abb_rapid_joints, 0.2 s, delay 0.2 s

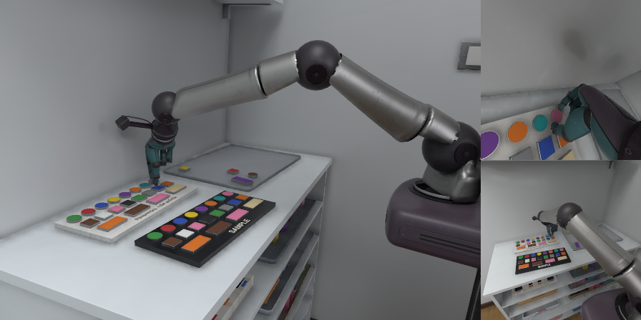R joints -33 63 -23 49 -16 52 70, 743 207 28, 0 0 -100, 81 -59 0, 17, tips 15 25 124, 16 69 125, 7 45 62, -10 42 56, -22 42 51. Torso joints 574. Base. Camera 36 931 362, 50 -83 -27, -85 -53 5
MoveAbsJ [-33.3,62.9,-22.5,49.1,-15.6,51.9,69.9], vmax, fine, tool0;
g_MoveTo 17.4;
Set_thumb [15.4,24.6,124.0];
Set_index [16.1,69.2,125.1];
Set_middle [6.6,44.7,62.5];
Set_ring [-10.2,41.7,56.4];
Set_little [-21.9,41.6,51.4];
Set_torso [574.3];
Set_base [0.0,0.0,0.0];

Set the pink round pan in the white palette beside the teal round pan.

MoveAbsJ [-33.3,61.8,-22.5,49.0,-15.6,53.0,69.2], vmax, fine, tool0;
g_MoveTo 23.8;
Set_thumb [15.2,17.6,124.4];
Set_index [15.6,75.9,125.8];
Set_middle [6.6,44.2,64.0];
Set_ring [-10.3,41.2,57.3];
Set_little [-21.1,40.8,52.1];
Set_base [0.0,-0.1,0.0];
